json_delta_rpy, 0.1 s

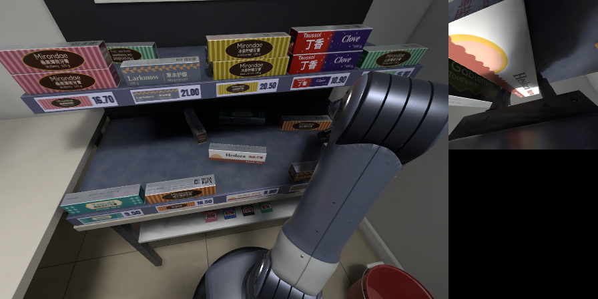R 409 -423 21, 2 -64 -77, 100 3 0, 53. Base. Head -10 46. Camera 20 139 493, 69 -12 -72, -17 -99 0

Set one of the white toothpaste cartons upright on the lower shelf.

{"arm": {"position": {"x": 0.6, "y": -0.2, "z": 0.2}, "grip": 0.38}}
